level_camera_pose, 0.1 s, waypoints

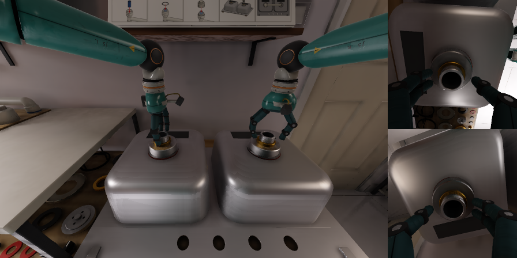R 259 239 380, 1 100 -1, -97 1 24, 72, tips 0 -45 146, 12 44 146, -12 45 146. L -113 237 378, 0 100 0, 0 0 -100, 73, tips 0 45 145, 12 -45 147, -12 -45 147. Base. Head 0 30. Camera 268, 0 50 87, 100 0 0
R565560345501600499403501524072t500500500i500500500m500500500 L472559345500600500500500400073t500500500i500500500m500500500 B500500500 E500500

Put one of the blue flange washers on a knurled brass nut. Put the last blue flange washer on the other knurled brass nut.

R565552345500600499402500522072i500501500 L472551345500600500501500400072t500501500i500501500 E499499
